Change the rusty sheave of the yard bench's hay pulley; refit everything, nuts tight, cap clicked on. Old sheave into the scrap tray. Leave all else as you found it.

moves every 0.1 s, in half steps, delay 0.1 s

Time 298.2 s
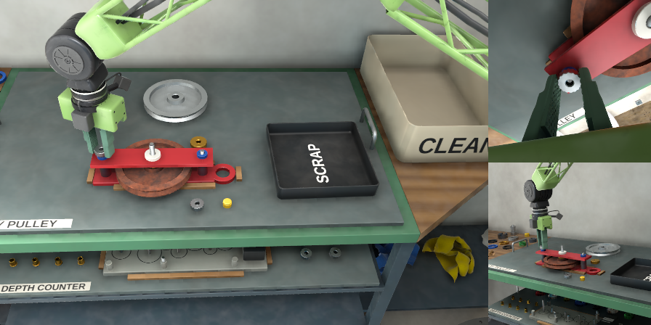C543 R437676438500600500594500466025e533553418

R500500500500482500500
R500500500500450500500
R500500500500426500500
R500500500500418500500
R500500500500418500500
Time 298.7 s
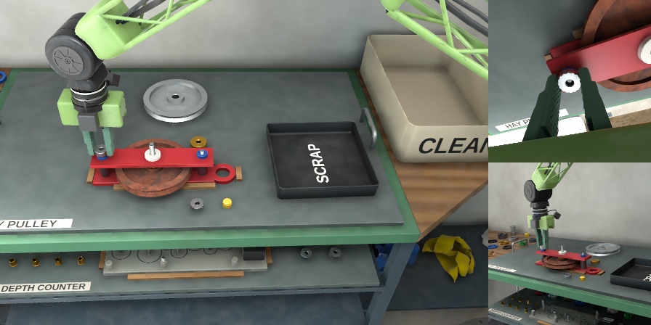C543 R437676438500600500599500513025e533553418

R500500500500420500500
R500500500498420501500
R500500500498418501500
R500500500500418500500
R500500500500420500500
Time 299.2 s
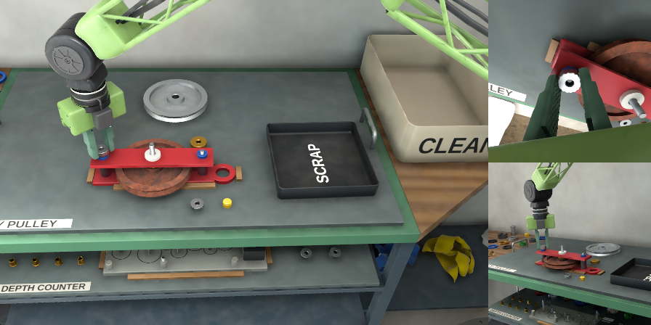C543 R436676438500600500563500578025e533553418

R500500500500420500500
R500500500500420500500
R500500500498420501500
R500500500498418501500
R500500500500418500500
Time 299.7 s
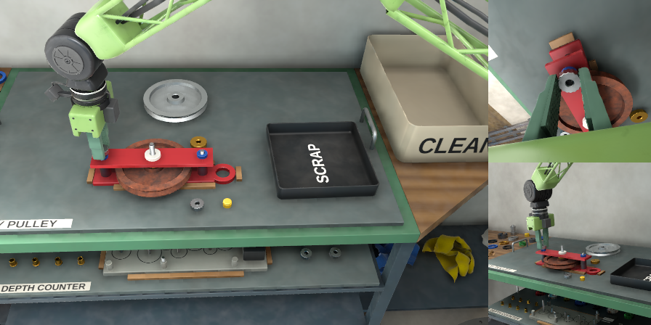C543 R436676438500600500492500600025e533553418

R500500500498420501500
R500500500498420501500
R500500500500418500500
R500500500500418500500
R500500500500420500500
